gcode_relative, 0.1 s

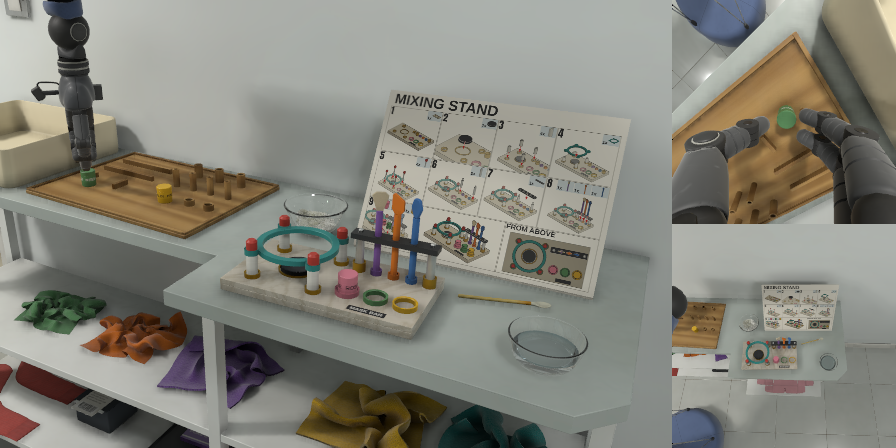R 634 227 75, 0 1 -100, 34 94 1, 37, tips 0 -31 176, 15 29 178, -15 29 178. Base. Camera 133 -1138 518, 62 68 -40, 75 -66 3

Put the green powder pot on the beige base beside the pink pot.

G91 G1 X-0.1 Y0.2 Z-7.2 A0.0 B0.0 C0.0 S36.4
